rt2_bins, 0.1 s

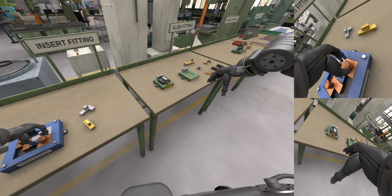R 441 -358 239, 0 0 -100, 100 0 0, 81, tips 13 -10 103, 18 89 104, 3 90 105, -11 90 102, -24 88 86. L 385 446 67, 1 -3 -100, -98 19 -2, 29, tips 13 -18 104, 20 -60 105, 5 -59 105, -8 -36 47, -18 -35 43. Base. Camera 133 -10 507, 71 -9 -70, -12 -99 0

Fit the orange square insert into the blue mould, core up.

0 128 128 128 128 128 128 0 128 128 128 128 128 128 128 128 128 128 128 128 128 128 128 133 117 132 130 128 119 166 128 128 128 128 128 128 128 129 128 128 128 128 128 128 128 128 128 128
